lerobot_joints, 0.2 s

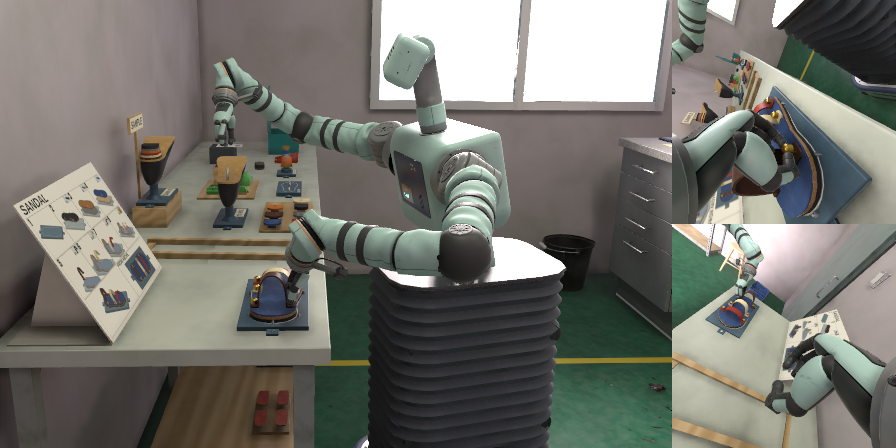R joints 77 74 -26 88 149 -113 15, 524 -274 279, -9 4 -99, 46 89 0, 12, tips 15 22 90, 15 57 92, 5 37 62. L joints 49 76 -41 119 118 -62 -51, 455 191 36, 34 -8 -94, 24 97 0, 3, tips 15 -28 90, 15 -49 91, 5 -37 57. Torso joints 165. Base. Camera 685 1435 548, -24 -93 -27, -97 25 1
{"right_j1.pos": 77.3, "right_j2.pos": 74.2, "right_j3.pos": -26.0, "right_j4.pos": 88.4, "right_j5.pos": 148.6, "right_j6.pos": -112.6, "right_j7.pos": 14.8, "right_grip.pos": 14, "right_thumb_x.pos": 14.5, "right_thumb_y.pos": 22.4, "right_thumb_z.pos": 90.0, "right_index_x.pos": 14.6, "right_index_y.pos": 56.7, "right_index_z.pos": 91.8, "right_middle_x.pos": 5.4, "right_middle_y.pos": 36.5, "right_middle_z.pos": 62.2, "left_j1.pos": 48.7, "left_j2.pos": 75.7, "left_j3.pos": -40.9, "left_j4.pos": 119.3, "left_j5.pos": 117.5, "left_j6.pos": -61.6, "left_j7.pos": -50.6, "left_grip.pos": 3, "left_thumb_x.pos": 14.7, "left_thumb_y.pos": -27.8, "left_thumb_z.pos": 89.9, "left_index_x.pos": 15.3, "left_index_y.pos": -49.0, "left_index_z.pos": 91.1, "left_middle_x.pos": 5.5, "left_middle_y.pos": -37.1, "left_middle_z.pos": 56.6, "t1.pos": 164.7, "forward.pos": 0.0, "left.pos": 0.0, "turn_left.pos": 0.0}

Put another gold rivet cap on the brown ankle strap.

{"right_j1.pos": 77.5, "right_j2.pos": 74.0, "right_j3.pos": -26.2, "right_j4.pos": 88.0, "right_j5.pos": 148.5, "right_j6.pos": -112.7, "right_j7.pos": 14.7, "right_grip.pos": 15, "right_thumb_x.pos": 14.6, "right_thumb_y.pos": 22.4, "right_thumb_z.pos": 90.0, "right_index_x.pos": 14.8, "right_index_y.pos": 56.9, "right_index_z.pos": 91.2, "right_middle_x.pos": 5.4, "right_middle_y.pos": 36.6, "right_middle_z.pos": 61.9, "left_j1.pos": 48.7, "left_j2.pos": 74.9, "left_j3.pos": -41.3, "left_j4.pos": 118.2, "left_j5.pos": 117.2, "left_j6.pos": -61.8, "left_j7.pos": -50.9, "left_grip.pos": 0, "left_thumb_x.pos": 14.8, "left_thumb_y.pos": -29.4, "left_thumb_z.pos": 89.1, "left_index_x.pos": 15.2, "left_index_y.pos": -47.2, "left_index_z.pos": 90.3, "left_middle_x.pos": 5.5, "left_middle_y.pos": -37.0, "left_middle_z.pos": 58.1, "t1.pos": 164.6, "forward.pos": 0.1, "left.pos": -0.1, "turn_left.pos": 0.0}
